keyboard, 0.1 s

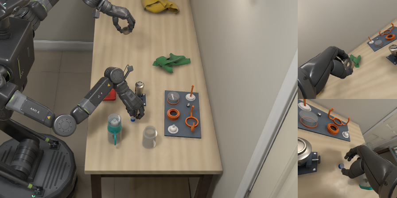R 31 1455 1283, 0 100 0, 84 1 -53, 33, tips 15 23 124, 24 71 126, 6 71 125, -10 41 66, -21 39 60. L -25 1240 1623, 29 96 0, -96 29 0, 28, tips 15 -26 125, 21 -69 126, 4 -67 125, -13 -61 122, -28 -63 109. Base. Camera 2356, 5 73 69, 100 -7 0

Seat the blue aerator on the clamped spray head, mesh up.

R> f2 L> x15
